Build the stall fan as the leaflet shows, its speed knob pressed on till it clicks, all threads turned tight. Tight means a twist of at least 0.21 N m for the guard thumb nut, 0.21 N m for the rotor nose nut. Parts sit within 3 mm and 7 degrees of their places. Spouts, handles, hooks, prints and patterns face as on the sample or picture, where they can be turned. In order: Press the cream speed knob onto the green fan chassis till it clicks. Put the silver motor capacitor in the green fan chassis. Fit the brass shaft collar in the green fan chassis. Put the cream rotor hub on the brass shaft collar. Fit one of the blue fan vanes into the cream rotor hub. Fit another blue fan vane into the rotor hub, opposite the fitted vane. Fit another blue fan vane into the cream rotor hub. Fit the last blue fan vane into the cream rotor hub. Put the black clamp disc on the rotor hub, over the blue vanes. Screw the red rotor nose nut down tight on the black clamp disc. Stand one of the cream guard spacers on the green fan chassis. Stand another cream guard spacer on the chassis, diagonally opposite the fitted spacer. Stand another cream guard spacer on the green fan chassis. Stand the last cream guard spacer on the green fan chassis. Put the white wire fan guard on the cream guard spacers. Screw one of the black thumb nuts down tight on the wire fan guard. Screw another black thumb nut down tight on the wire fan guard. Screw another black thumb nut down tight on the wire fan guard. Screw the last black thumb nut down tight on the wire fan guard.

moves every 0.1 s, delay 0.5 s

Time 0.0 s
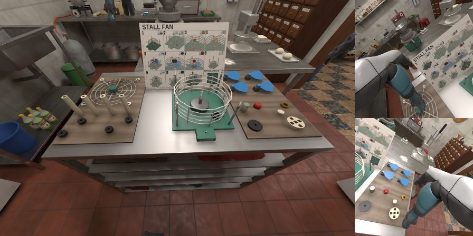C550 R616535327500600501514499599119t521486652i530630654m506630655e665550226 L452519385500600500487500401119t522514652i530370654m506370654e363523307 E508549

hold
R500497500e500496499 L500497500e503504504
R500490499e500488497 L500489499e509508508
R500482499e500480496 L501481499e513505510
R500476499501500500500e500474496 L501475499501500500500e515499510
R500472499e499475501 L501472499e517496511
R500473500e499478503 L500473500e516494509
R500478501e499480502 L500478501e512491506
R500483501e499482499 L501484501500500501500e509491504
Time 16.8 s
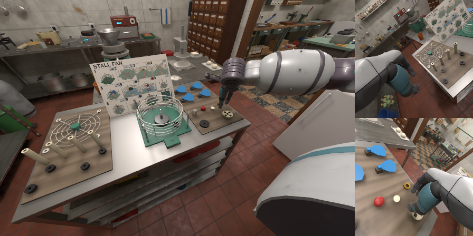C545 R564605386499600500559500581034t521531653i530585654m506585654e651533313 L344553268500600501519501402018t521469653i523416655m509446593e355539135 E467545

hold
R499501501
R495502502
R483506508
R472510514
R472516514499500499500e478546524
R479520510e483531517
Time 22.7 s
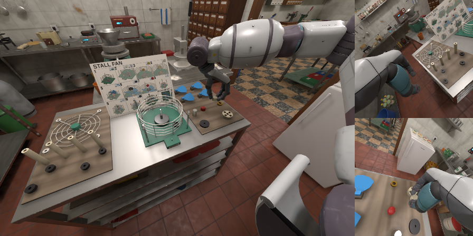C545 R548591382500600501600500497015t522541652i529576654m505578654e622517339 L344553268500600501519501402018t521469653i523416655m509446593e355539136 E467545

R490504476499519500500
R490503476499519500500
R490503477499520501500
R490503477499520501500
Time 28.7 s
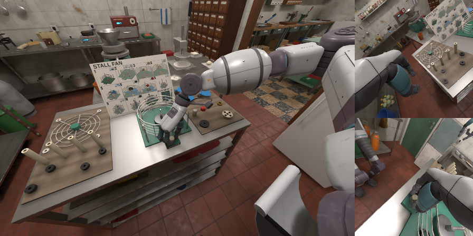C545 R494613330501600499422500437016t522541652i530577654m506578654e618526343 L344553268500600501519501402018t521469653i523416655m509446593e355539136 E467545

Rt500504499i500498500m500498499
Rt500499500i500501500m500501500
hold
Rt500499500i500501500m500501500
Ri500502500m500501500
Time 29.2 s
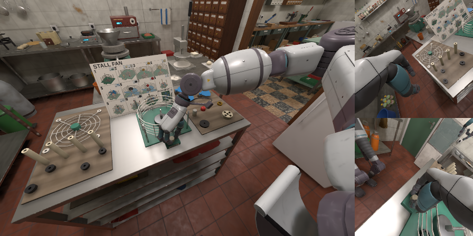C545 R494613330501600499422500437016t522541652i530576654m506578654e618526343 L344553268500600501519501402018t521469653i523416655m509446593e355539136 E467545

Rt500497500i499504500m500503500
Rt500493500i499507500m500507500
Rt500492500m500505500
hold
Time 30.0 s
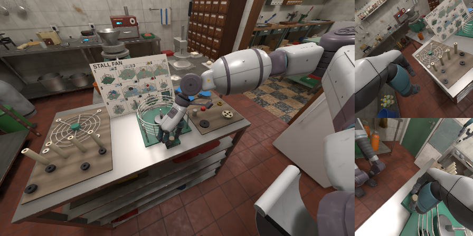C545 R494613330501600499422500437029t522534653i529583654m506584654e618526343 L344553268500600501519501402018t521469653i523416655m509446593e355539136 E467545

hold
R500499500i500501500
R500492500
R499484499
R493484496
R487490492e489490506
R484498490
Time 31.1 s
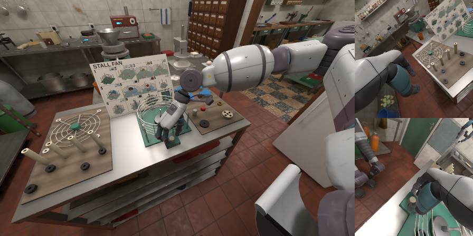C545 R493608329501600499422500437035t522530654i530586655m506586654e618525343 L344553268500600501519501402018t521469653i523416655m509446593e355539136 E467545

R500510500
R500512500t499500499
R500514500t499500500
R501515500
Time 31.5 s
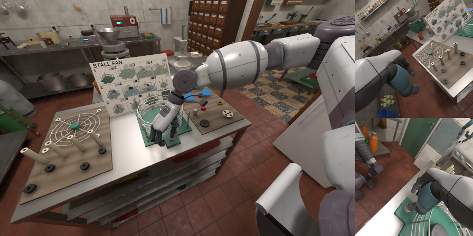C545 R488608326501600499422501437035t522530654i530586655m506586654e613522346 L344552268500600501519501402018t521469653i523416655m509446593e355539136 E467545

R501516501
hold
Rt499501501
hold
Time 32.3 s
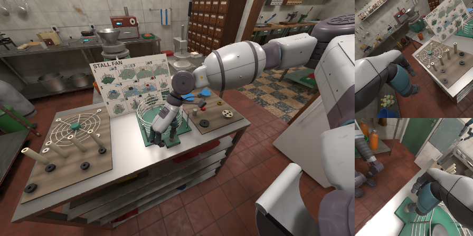C545 R487609327503600502422503437035t522530653i530586655m506586654e611521348 L344552268500600501519501402018t521469653i523416655m509446593e355539136 E467545

R516496511e520507489
R516502509t501500500e517505491 Le500497500
R511507506
R505511503
R500508503
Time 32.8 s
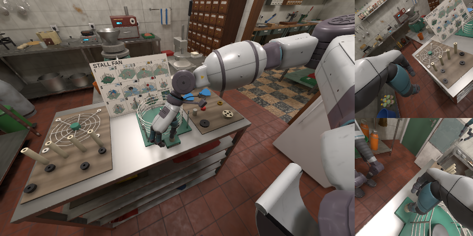C545 R488608326502600501422502437034t521531653i530586655m506586654e612521347 L344552268500600501519501402018t521469653i523416655m509446593e355539136 E467545

R500507501
R500504500
hold
hold
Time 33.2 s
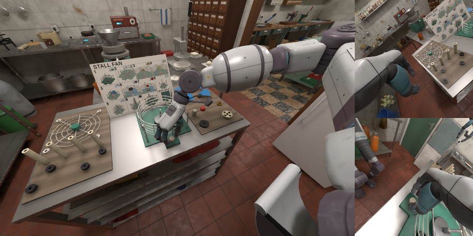C545 R493610330500600499422500437034t521531654i530586655m506586654e618525344 L344553268500600501519501402018t521469653i523416655m509446593e355540136 E467545

Rt500503500i500498500m500499500
Rt500506500i500495500m500496500
hold
Rt500505500i500495500m500496500
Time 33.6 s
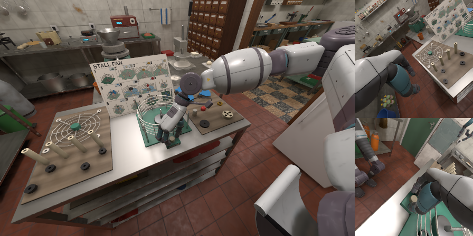C545 R493612330500600499422500437034t521531654i530586655m506586654e618526344 L344553268500600501519501402018t521469653i523416655m509446593e355539136 E467545

Rt500505500i500495500m500496500
Rt500500499i500495500m500496500
Rt500500499i500495500m500495500
Ri500495500m500495500
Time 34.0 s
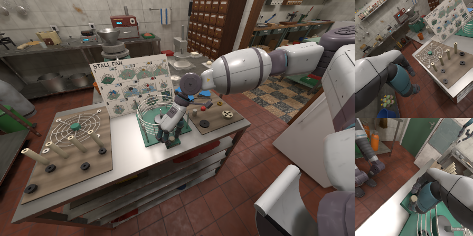C545 R493613330500600500422500437028t522535654i530583655m506583654e618526344 L344553268500600501519501402018t521469653i523416655m509446593e355539136 E467545

Ri499500500m500495500
Rt500504500i500497499m500500499
Rt501511498i500493498m500499499
Rt501513496i500491497m500498498
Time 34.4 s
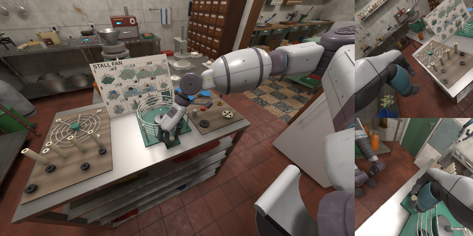C545 R493613330500600500422500437021t522537653i530577655m506578654e618526344 L344553268500600501519501402018t521469653i523416655m509446593e355539136 E467545

Rt501512497m500497499
Rt501512497i499491497m500495499
hold
hold
hold
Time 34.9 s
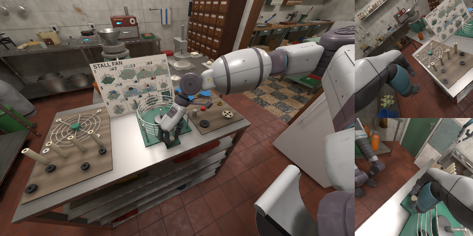C545 R493613330500600499422500437018t522537653i530575655m506576654e618526344 L344553268500600501519501402018t521469653i523416655m509446593e355539136 E467545

R500499500t501513496i500491497
R500498500t501514496
Ri500490497
R500498500t501516496i499489497m501495498
Rt501517495i499488496m501494497
hold
R500498500
hold
Rt501513496i499491497m500495498
Rt500504499i500497499m500498499
Rt500499500i500501500m500501500
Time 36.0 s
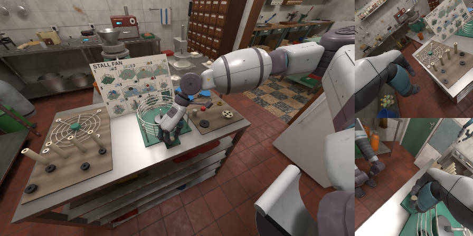C545 R493612330500600499422500437016t522538653i530574655m506575654e618526343 L344553268500600501519501402018t521469653i523416655m509446593e355539136 E467545

hold
Rm500501500
Rt500499500i500501500m500501500
Rt500497500i500503500m500503500
Rt500493500i500509500m500507500
Rt500494500i500509500
Rt500498500i500506500
Ri499501500
hold
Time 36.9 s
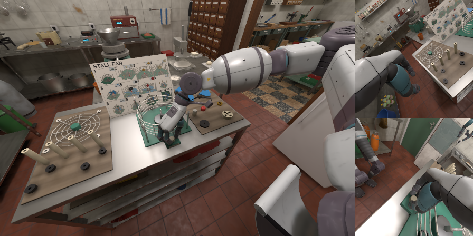C545 R493612330500600500422500437020t522536653i530576655m506578655e618526343 L344553268500600501519501402018t521469653i523416655m509446593e355539136 E467545

hold
hold
R500491500500499500500
R500481500500498500500t500499500i500501500m500501500
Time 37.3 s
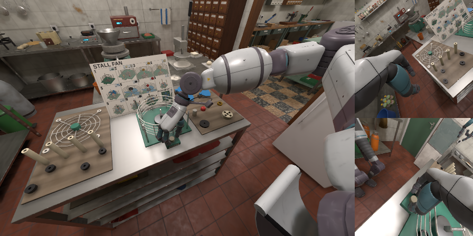C545 R493612330500600500422500437034t522530653i530585655m506584655e618526343 L344553268500600501519501402018t521469653i523416655m509446593e355539136 E467545

R500470501501495501500
R502464503502490502500e502489497
R506460509502486502500
R510460518502483503500
R516466528502482503500
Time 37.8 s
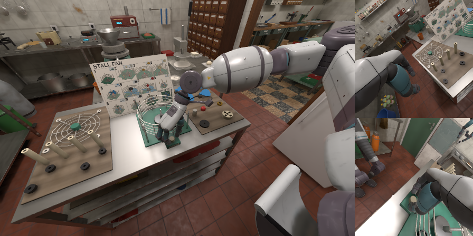C545 R493609330500600499423500436033t522531653i529584655m506584655e618526343 L344553268500600501519501402018t521469653i523416655m509446593e355539136 E467545

R521474536502482503500
R524481542502483503500e502497498
R525485545502483503500
R525488546502483503500
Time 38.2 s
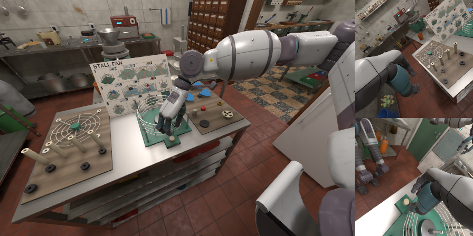C545 R495594333497600502434500425034t522531653i529585655m506585655e620522342 L344553268500600501519501402018t521469653i523416655m509446593e355539136 E467545

R525491546502483502500
R524497543502483503500
R522504539501483503500e491499506
R519514534501482503500e489498507
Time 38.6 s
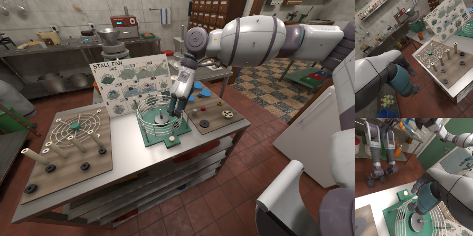C545 R503583348490599504455499411034t522531653i529585655m506585655e622522340 L344553268500600501519501402018t521469653i523416655m509446593e355539136 E467545

R515523528502482503500
R510531519501483503500
R507533513501485503500
R504530507501489502500
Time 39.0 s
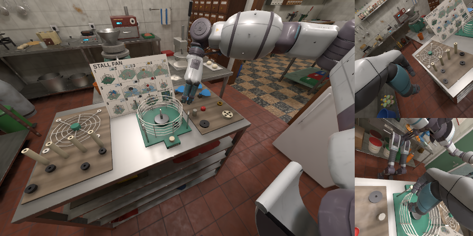C545 R514580367483598503479499402034t522531653i529585655m506585655e621522341 L344553268500600501519501402018t521469653i523416655m509446593e355539136 E467545

R502523503501492501500
R501515501500495500500
R500510500500497500500
R500506500
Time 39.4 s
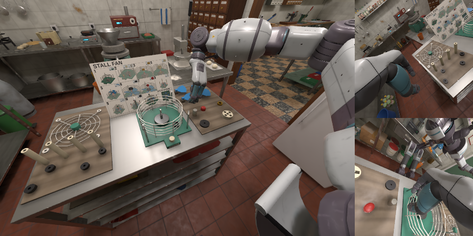C545 R519590377477597498504499400034t522531653i529585655m506585655e617523344 L344553268500600501519501402018t521469653i523416655m509446593e355539136 E467545

R500504500500499500500
hold
hold
hold
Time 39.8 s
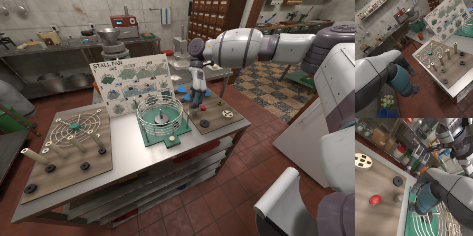C545 R520599378475597496515499401034t522531653i529585655m506585655e614526346 L344553268500600501519501402018t521469653i523416655m509446593e355539136 E467545

hold
hold
hold
hold
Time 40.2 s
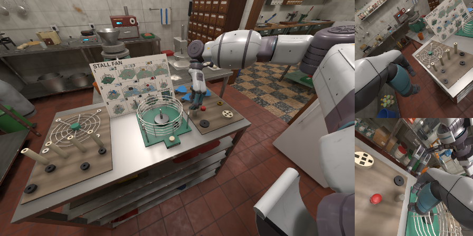C545 R520600378475597495516499401034t522531653i529585655m506585655e614527346 L344553268500600501519501402018t521469653i523416655m509446593e355539136 E467545

R506506501
R512512503
R516517504e508502495
R515520504
R510519502501500500500
R504516500
R500510500
R499507500t500502500i500497500m500498500
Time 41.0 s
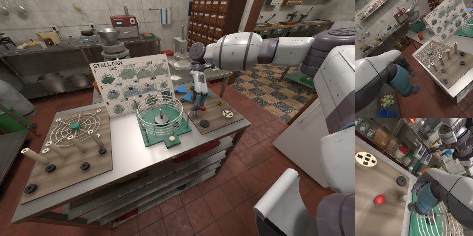C545 R523603379475597495516499401034t522531653i529585655m506585655e615528346 L344553268500600501519501402018t521469653i523416655m509446593e355539136 E467545

R500504500i500498500m500499500
R500503500t500506499i500496499m500498499
Rt500501500i500498500m500498500
Rt500504500i500495500m500495500
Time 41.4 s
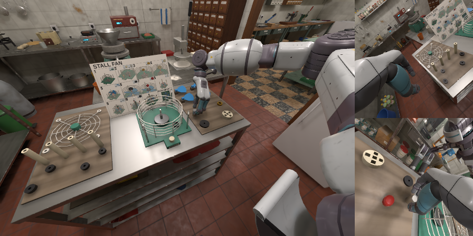C545 R526611380475597496516500401034t522531653i529585655m506585655e616530345 L344553268500600501519501402018t521469653i523416655m509446593e355539136 E467545

Ri500495500
Rt500504500i500494500m500495500
Rt500504500i500494500m500495500
Rt500499500i500494500m500495500
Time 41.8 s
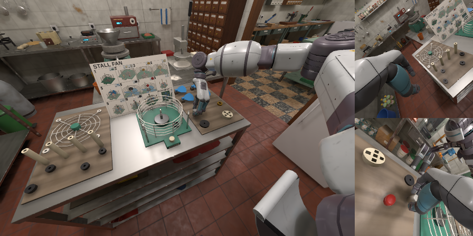C545 R526613380475597496516500401028t522534653i529582654m506584654e616530345 L344553268500600501519501402018t521469653i523416655m509446593e355539136 E467545

Rt500503499i500498499m500499499
Rt500509498i500496498m500499499
Rt501516496i500494497m500498498
Ri500492497m500496498
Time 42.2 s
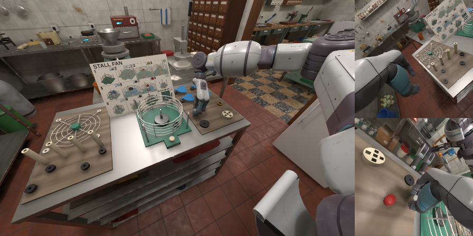C545 R526613380475597496516500401020t522537653i529577655m506578655e616530345 L344553268500600501519501402018t521469653i523416655m509446593e355539136 E467545

Rt501514496i500491497m500494498
hold
Rt501508498i500495499m501495499
hold
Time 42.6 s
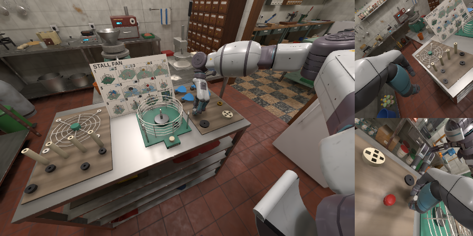C545 R526613380475597496516500401018t521538653i530575654m506577655e616530345 L344553268500600501519501402018t521469653i523416655m509446593e355539136 E467545

R500496500500499500500t501509498
R500490500500496500500
R500484501500491500500
R500482501500487500500
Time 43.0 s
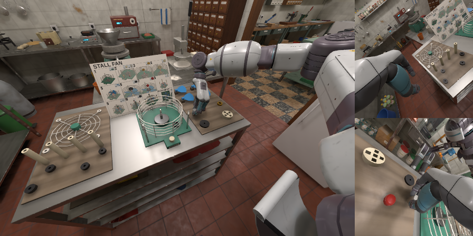C545 R526613380475597496516500401016t521539653i530573654m505577655e616530345 L344553268500600501519501402018t521469653i523416655m509446593e355539136 E467545

R499481501500483500500m500495498
R499480501500481500500t501511497i499494498
R499479501500481499500t501513497i499493498m500494498e485488507
R500479500500481499500t501513496m500494497
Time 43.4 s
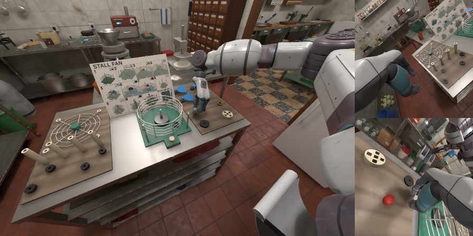C545 R526610380475597495520500402016t522539653i530573654m506577655e616530345 L344553268500600501519501402018t521469653i523416655m509446593e355539136 E467545

R499479500500480500500
R498480500500480500500
R497482500500481499500
R495484498500481499500e486482504
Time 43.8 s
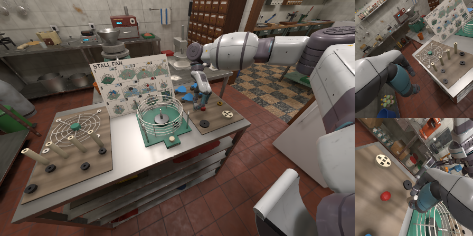C545 R526602380477597489544500410016t522539653i530573654m506577655e612527347 L344553268500600501519501402018t521469653i523416655m509446593e355539136 E467545

R493485497500481499500e485476503
R492486495500481500500e485479503
R489489494500480500500e484481503
R487492493500480500500e483481503
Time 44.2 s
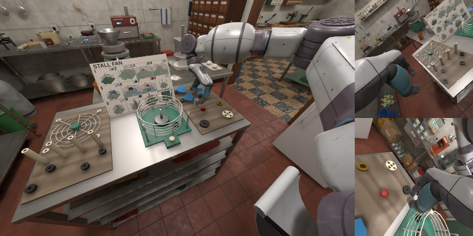C545 R526593380481597483568500426015t522539653i530573655m505577654e607523349 L344553268500600501519501402018t521469653i523416655m509446593e355539136 E467545

R485494491501481499500e482482503
R483496490501481499500e483486503
R482497489500481500500e483488503
R481497489500481500500e484490503
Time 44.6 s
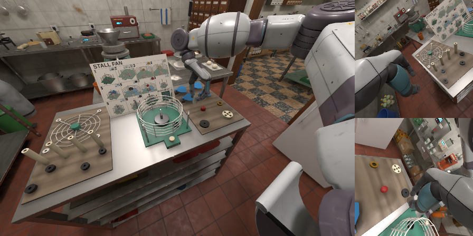C545 R524587378487597478586500448015t522539653i530573655m505577654e601515351 L344553268500600501519501402018t521469653i523416655m509446593e355539136 E467545

R481497489500481500500e483491503
R482498489500481500500e483492503
R482497489500481500500e485491502
R481497489500481501500e484492502
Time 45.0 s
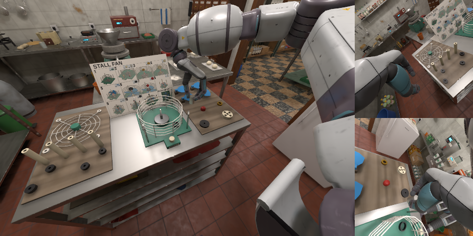C545 R517585374494597476597500475015t522539653i530573655m505577654e594508352 L344553268500600501519501402018t521469653i523416655m509446593e355539136 E467545

R481497488500481501500e484494502
R482497489500481500500e486495502
R483498489500480500500e485493501
R483500490500480500500
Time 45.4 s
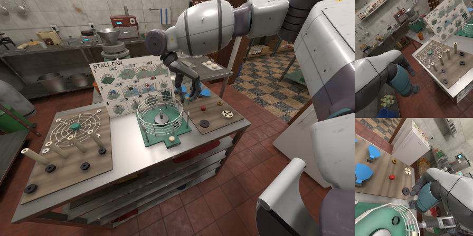C545 R510583370501597475600499504015t522539653i530573655m505577654e586504354 L344553268500600501519501402018t521469653i523416655m509446593e355540136 E467545

R485502490500481500500
R487504491500481501500
R489507493500481501500
R491510494500481500500
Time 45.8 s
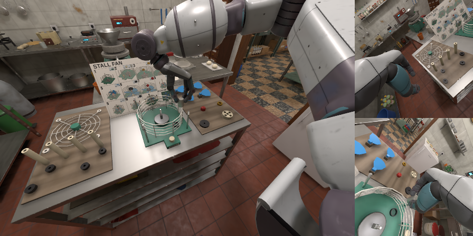C545 R502582365508597476595500532015t522539653i530573655m505577654e580501355 L344553268500600501519501402018t521469653i523416655m509446593e355539136 E467545

R494513495500481500500e497502501
R496515497500481501500e501501500
R498517498500481501500
R499519499500481501500
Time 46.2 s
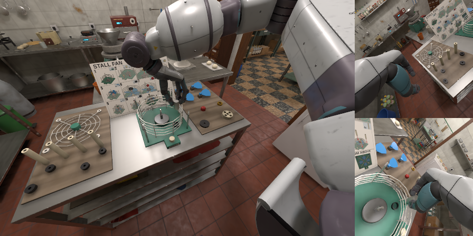C545 R496583361515597479581500558015t522539653i530573655m505577654e575499355 L344553268500600501519501402018t521469653i523416655m509446593e355539136 E467545

R500521499500481500500
R500521499500482500500
R501521498500487501500
R503521499500493501500
